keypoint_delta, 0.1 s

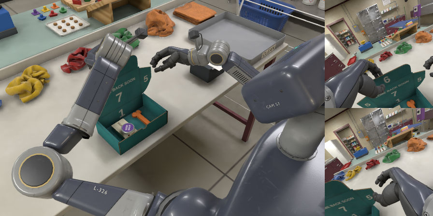R -23 593 840, -82 50 -27, -31 0 95, 23, tips 15 29 124, 24 67 125, 6 67 125, -10 40 66, -22 39 60. L -165 512 707, 6 94 34, 67 22 -71, 23, tips 15 -29 124, 24 -66 125, 6 -67 125, -10 -40 66, -21 -39 59. Base. Camera 1555, 0 69 72, 100 0 0

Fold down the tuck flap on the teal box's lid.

R500500500502500496499500505t500497500i500500500m500500500r500500501l500500499 L500500500495498503504501494t500498500i500504500m500504500r500500500l500500500 B500500500
